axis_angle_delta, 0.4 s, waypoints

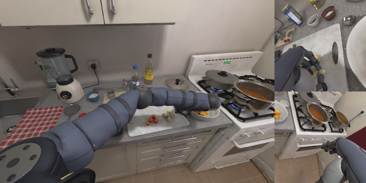R 465 -397 1262, 0 0 -100, 100 0 0, 96, tips 15 -12 123, 21 106 124, 4 106 125, -13 107 122, -28 104 102. L 628 44 962, 0 0 -100, -36 -93 -1, 2, tips 18 -34 106, 19 -57 108, 6 -44 63, -10 -41 57, -22 -41 52. Base. Head 32 38. Camera 124 44 1474, 67 42 -61, 53 -85 0

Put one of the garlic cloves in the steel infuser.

right position: 0.0 0.1 0.0; rotation: -0.95 -0.29 -0.10 0.1
left position: -1.2 8.8 2.7; rotation: -0.06 0.05 -1.00 3.3; gripper: 0.0; thumb: 0.0 -0.3 -0.2; index: 0.1 0.5 -0.3; middle: 0.0 0.0 0.1; ring: -0.1 -0.2 -0.1; little: 0.0 -0.1 0.0
base: 0.0 0.0 0.0
